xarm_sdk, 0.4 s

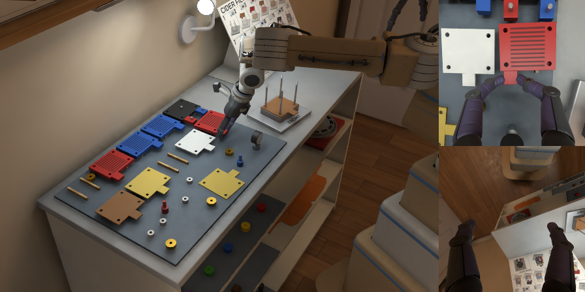R 387 -133 267, 0 0 -100, 0 100 0, 126, tips 0 -74 146, 0 74 147. L 471 469 30, 30 17 -94, 48 -88 0, 17, tips 0 15 145, 0 -18 145. Base. Camera -495 1073 871, 67 -41 -62, -52 -85 0
right.set_servo_cartesian([386.8, -133.1, 267.2, -179.9, -0.1, 180.0])
right.set_gripper_position(850)
right.move_thumb(0.0, -74.4, 146.1)
right.move_index(0.0, 73.6, 146.7)
left.set_servo_cartesian([471.4, 469.4, 30.1, 179.9, -20.2, 28.8])
left.set_gripper_position(112)
left.move_thumb(0.0, 14.8, 144.6)
left.move_index(0.0, -18.3, 145.3)
base.move(0.0, 0.0, 0.0)

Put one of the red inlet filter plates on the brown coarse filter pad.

right.set_servo_cartesian([386.9, -133.0, 267.2, -179.9, -0.2, 180.0])
left.set_servo_cartesian([470.9, 469.8, 53.9, 179.9, -20.2, 28.8])
left.set_gripper_position(13)
left.move_thumb(0.0, -19.7, 122.5)
left.move_index(0.0, 31.0, 109.2)
base.move(0.0, -0.2, 0.0)
